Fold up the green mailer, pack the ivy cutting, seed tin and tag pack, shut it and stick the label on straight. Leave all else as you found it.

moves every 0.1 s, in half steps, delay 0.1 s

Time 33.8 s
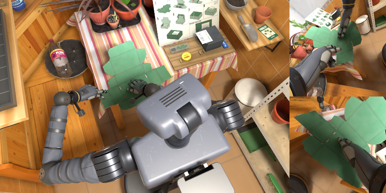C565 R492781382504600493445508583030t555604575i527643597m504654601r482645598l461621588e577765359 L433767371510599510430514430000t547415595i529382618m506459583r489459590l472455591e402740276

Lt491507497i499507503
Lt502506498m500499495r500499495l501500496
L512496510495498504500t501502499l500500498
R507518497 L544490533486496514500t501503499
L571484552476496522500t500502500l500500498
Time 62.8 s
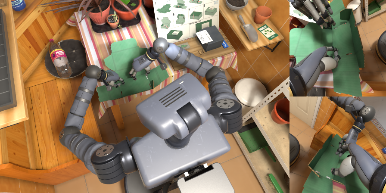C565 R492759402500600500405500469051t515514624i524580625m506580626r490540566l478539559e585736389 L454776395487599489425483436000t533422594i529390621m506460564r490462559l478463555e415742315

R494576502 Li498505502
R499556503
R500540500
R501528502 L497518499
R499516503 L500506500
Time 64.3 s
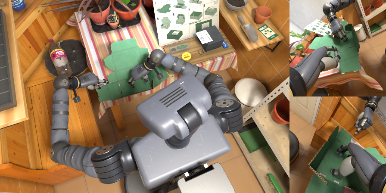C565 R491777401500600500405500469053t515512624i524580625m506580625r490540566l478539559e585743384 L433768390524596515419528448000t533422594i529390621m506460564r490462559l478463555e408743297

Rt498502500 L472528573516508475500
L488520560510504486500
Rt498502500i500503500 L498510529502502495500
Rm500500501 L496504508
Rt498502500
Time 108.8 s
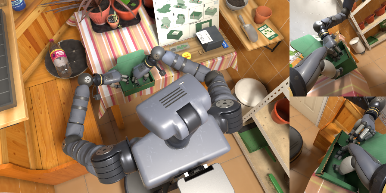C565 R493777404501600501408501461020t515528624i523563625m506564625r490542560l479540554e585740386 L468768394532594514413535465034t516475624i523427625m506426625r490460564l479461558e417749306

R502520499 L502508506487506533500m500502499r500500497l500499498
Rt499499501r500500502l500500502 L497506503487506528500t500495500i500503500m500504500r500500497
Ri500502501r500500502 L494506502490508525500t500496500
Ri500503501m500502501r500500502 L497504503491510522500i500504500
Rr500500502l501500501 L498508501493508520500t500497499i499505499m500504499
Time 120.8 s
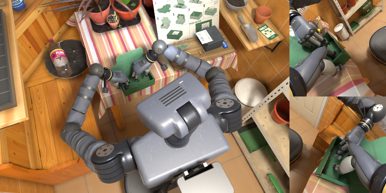C565 R494762404500600500408500461022t516528625i524566626m506565625r490541566l479539559e586736389 L466774394499600500404499473005t518462623i523441624m506442623r490457555l477458551e416741318

R584476530496504508500t499500500 L488498537
R587482538495504508500 L487500539500504500500t500487496i499507498
R581488546498502507500 L484502538500504500500m500504498
R570494557503502503500 L482500539500504500500
R563500566506502500500 L489500528
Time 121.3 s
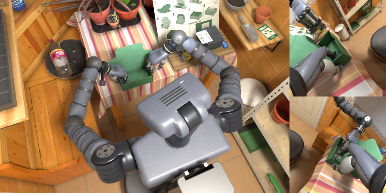C565 R515754412493600498407493464022t515528625i524566626m506565625r490541566l479539559e604732386 L463773403500600500403500475005t517462624i523442624m506443623r490457556l478458551e419737326

R559502576507500502500 L496502512m500505498
R557504579507500502500 Lt500494498i499504499m500502499
R555504578509500501500 Lt500501500i500499500m499500500
R555504578509502501500 L499492498t500502500i500498500m500498500
R556504580509502501500 L500480500t500502500i500497500m500497500
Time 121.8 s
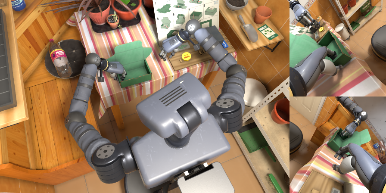C565 R532754432491600505407494464022t515528625i524566626m506565625r490541566l479539559e608727387 L462773406500600500403500476006t517463624i523441625m506442624r490457556l478458551e421736329

R557504579508500499500 L498458501t500503500i500496500m500496500
R555504578508500499500 L497436497t499508500i500493500m500493500r500501502l500501501
R554504576507500502500 L479440484501500497500t499509500m500494501r501503504l501502505
R553504572507502502500 L452464469502500493500t498507500m500495501r500501505l501501503
R537502554506502500500 L434488456501500491500r500501503l501502503
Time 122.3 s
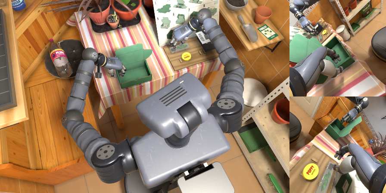C565 R548755455490599511407495464022t515528625i524566626m506565625r490541566l479539559e604722391 L460760405501600501403501476022t517471624i523434625m506435624r490458558l478459553e418732329

R516502526 L429496454501500491500i500499501r500500502l501502503
R505502509504500499500 L449498466m500499501r500500502
L477498483501500497500r500500502l501500502
L494500496r500500502
Lr500500502l500500501
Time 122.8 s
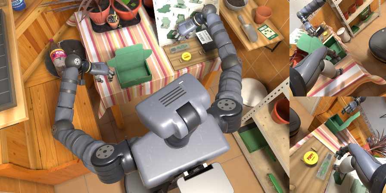C565 R553755462490598515407496465022t515528625i524566626m506565625r490541566l479539559e601719393 L446758396507600502403507476028t515474624i523432626m506432625r490459562l479462557e410733318

Lr500500502l500500501
Lr500500502l500500501
Ll500499501
hold
L502500499
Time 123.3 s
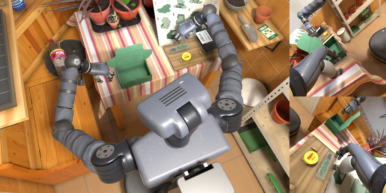C565 R553756462490598515407496465022t515528625i524566626m506565625r490541566l479539559e601719393 L446758396507600502403507476028t515474624i523432626m506432625r490459565l478461559e410733318

L501500497
L500500496
hold
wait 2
Rt500497500i500504500m500501500
Rt500481502i500521500m500514501r500500506l500500502
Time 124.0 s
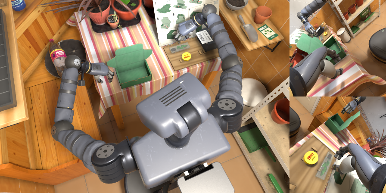C565 R553756462490598515407496465022t515528625i524566626m506565625r490541566l479539559e601719393 L446758396507600502403507476028t515474624i523432626m506432625r490459566l478461559e410733318

Rt498460498i499541495m500535498r498511531l500500518
Rt499450488i499553483m499550490r494547547l496523541
Rt500457481i497538484m498549482r496579532l492565536
Rt500474484m498530485r499576505l490582503
Rt501489491i498509494r502544490
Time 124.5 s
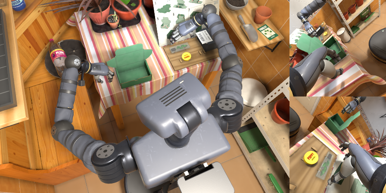C565 R553756462490598515407496465096t514476616i523621613m505617617r485585615l475564603e601719393 L446758396507600502403507476028t515474624i523432626m506432625r490459566l478461559e410733318

Rm499504497r502517492l499525482
Ri500501500m500500501r501503499l501505496
R500518500t500504504i500495504m500495504r500496504l502499502
R501548502498498501500i500494505r500494505l501496504
R501568502498496501500t500504504i500495504m500495504r500495504l501497504
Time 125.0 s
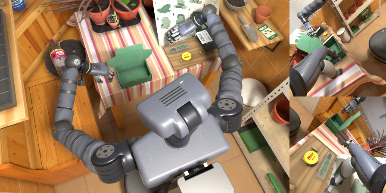C565 R553757462490598515407496465096t515466608i521627609m504628610r487628607l470623586e601720393 L446758396507600502403507476028t515474624i523432626m506432625r490459566l478461559e410733318

R500568500t500503503m500497503
R502558499t500501500i500498501m500499500
R500546500t500503502i500497502m500499500
R500530500t500500499i500499500
R500512500t500502501i500498501m500499501
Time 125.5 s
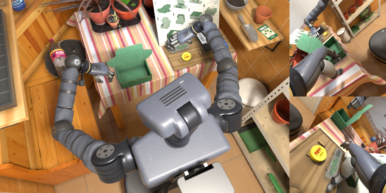C565 R553774463489598514407495463096t515470612i521621614m504623613r488624611l471619590e597724393 L446758396507600502403507476028t515474624i523432626m506432625r490459566l478461559e410733318

R500502500t500503501i500498501m500499501
Rt500503502m500499501r500498502l500498503
Rt500503503i500495505m500493506r500491506l501493506
Rt500507505i500491507m500489508r500487508l501489509
Rt500508505i500495504m500489508r500487508l500490508
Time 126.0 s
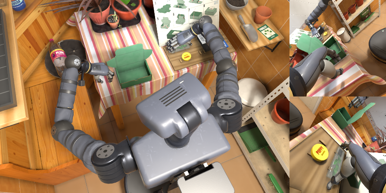C565 R553775463489598514407495463096t515474615i521619616m504621616r488620614l472616594e596725393 L446758396507600502403507476028t515474624i523432626m506432625r490459566l478461559e410733318

Rt500501501i500496501m500501499r500496503l499498501
R503504501500500500500t500501499i500495501m500502497r500499500
R503504501t500502500l500503498e504494500 L501500502
Rt500505502i500493504m500496502r500498500l500501500
Rt499506502r501499500l500499500
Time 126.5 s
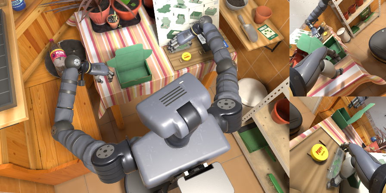C565 R553775463489598514407495463096t515476616i521616618m504617619r487614618l472606601e597724393 L446758396507600502403507476028t515474624i523432626m506432625r490459566l478461559e410733318

Rt499504502i500492504
Rt499503501
hold
hold
R500484500
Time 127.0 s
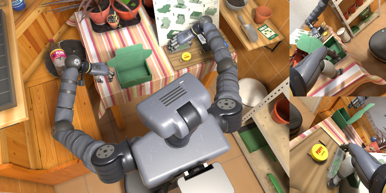C565 R553775463489598514407495463096t515478618i521616619m504615621r488613618l472605601e597724393 L446758396507600502403507476028t515474624i523432626m506432625r490459566l478461559e410733318

R500460500
R499430498
R495414493
R483424478
R470448460500502500500
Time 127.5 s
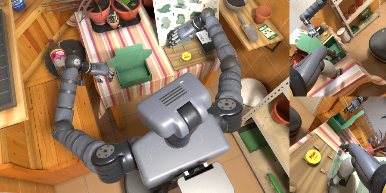C565 R552759462489598515407495463096t515478618i521616619m504615621r488613618l472605601e600721393 L446758396507600502403507476028t515474624i523432626m506432625r490459566l478461559e410733318

R457474441499504498500
R447492428501504497500
R440500420e531520475
R437500419499502498500
R439500418499504498500
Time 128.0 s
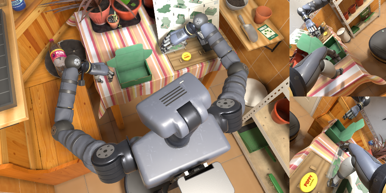C565 R539755443492598516406498466096t515478618i521616619m504615621r488613618l472605601e609725387 L446758396507600502403507476028t515474624i523432626m506432625r490459566l478461559e410733318

R437502419501504497500
R437502423t498502500r500499500
R433502429500502500500
R424502441500502500500
R418504452
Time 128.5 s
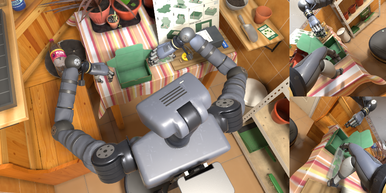C565 R521755423494598517405500469096t515479617i521616619m504615621r488613618l472605601e609729385 L446758396507600502403507476028t515474624i523432626m506432625r490459566l478461559e410733318

R409502464
R405504474
R406506478
R409506481
R421508483
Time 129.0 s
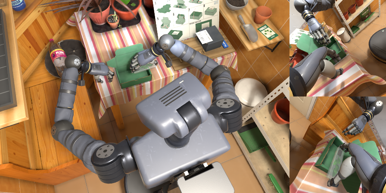C565 R495757414495599516405500469096t515479617i521616619m504615621r488613618l472605601e591734389 L446758396507600502403507476028t515474624i523432626m506432625r490459566l478461559e410733318

R437510487
R463508493
R486502497
R497500499
hold
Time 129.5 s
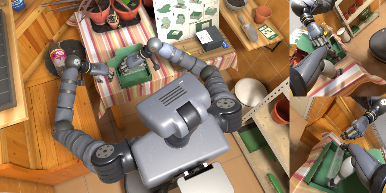C565 R484758412495598516405500469096t515479617i521616619m504615621r488613618l472605601e579735391 L446758396507600502403507476028t515474624i523432626m506432625r490459566l478461559e410733318

Rt500501500i500493503m500496501r499500500
hold
R500506500
R499530503
R497556503
R497566503
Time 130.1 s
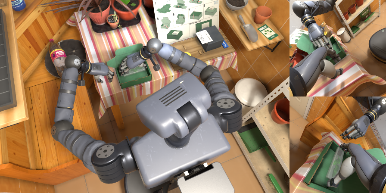C565 R483761412494598517405500469096t516479617i521616619m504615621r487613618l472605601e579736390 L446758396507600502403507476028t515474624i523432626m506432625r490459566l478461559e410733318

R497564503
R497554499
R499540498
R500522500
Rt498501501
